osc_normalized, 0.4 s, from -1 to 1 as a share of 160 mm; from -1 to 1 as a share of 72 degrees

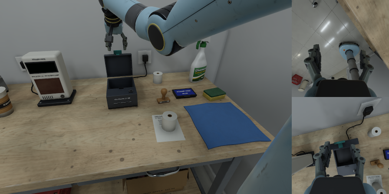R 656 -584 235, 34 -37 -86, -81 -58 -8, 58. L 614 241 227, 0 0 -100, 0 -100 0, 104. Camera 122 -72 428, 48 -68 -55, -81 -58 0

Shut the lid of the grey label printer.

[0.086, -0.087, -0.091, 0.000, 0.000, 0.000, -0.12, 0.000, 0.000, 0.000, 0.000, 0.000, 0.000, -1.00]
